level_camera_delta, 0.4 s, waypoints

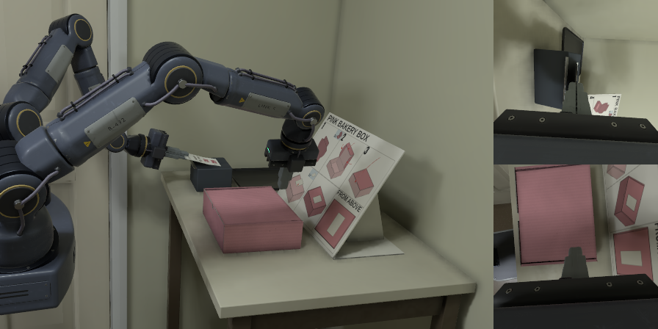R 113 423 1257, -10 90 42, 96 -2 27, 0. L -163 486 1654, 87 27 41, 26 -96 7, 0. Base. Camera 587, 2 29 96, 100 -6 0

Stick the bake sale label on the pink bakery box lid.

R499499500500500500501 L505445478500500500499 B500500500
